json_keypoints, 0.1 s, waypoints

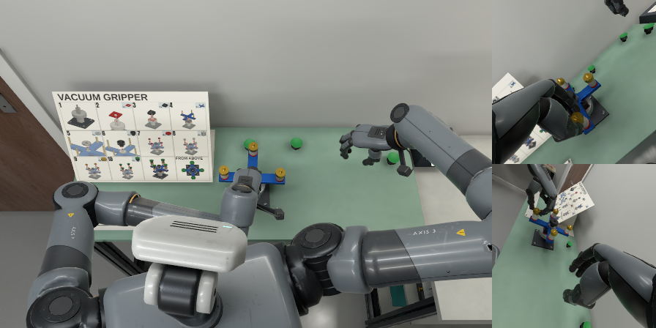R 357 -454 212, 1 0 -100, 71 71 1, 36, tips 17 21 123, 26 73 125, 6 73 125, -13 40 67. L 344 -165 158, -1 -1 -100, -93 37 1, 19, tips 16 -26 124, 25 -61 125, 6 -62 125, -14 -43 57. Camera -40 -46 1141, 43 -12 -89, -26 -97 0
{"right": {"points": [356.1, -453.3, 331.5, 337.6, -473.4, 211.4, 377.1, -434.0, 211.7], "thumb": [16.6, 20.7, 123.2], "index": [25.9, 73.0, 124.6], "middle": [5.6, 73.0, 125.1], "ring": [-13.1, 40.1, 66.7]}, "left": {"points": [344.7, -164.2, 278.2, 325.4, -157.6, 158.3, 361.9, -172.1, 158.1], "thumb": [16.3, -26.0, 123.6], "index": [24.8, -61.5, 125.2], "middle": [5.6, -62.0, 124.9], "ring": [-13.5, -42.6, 56.5]}}

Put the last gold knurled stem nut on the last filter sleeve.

{"right": {"points": [357.4, -453.3, 330.3, 338.2, -473.9, 210.3, 378.2, -434.0, 210.3], "thumb": [16.7, 20.7, 123.2], "index": [26.4, 73.5, 124.8], "middle": [5.6, 73.3, 125.0], "ring": [-13.3, 40.1, 66.1]}, "left": {"points": [344.7, -164.6, 276.2, 321.6, -156.4, 156.4, 365.5, -173.8, 156.0], "thumb": [16.2, -21.3, 123.7], "index": [25.4, -67.6, 125.3], "middle": [5.6, -68.3, 125.0], "ring": [-13.5, -42.1, 57.5]}}
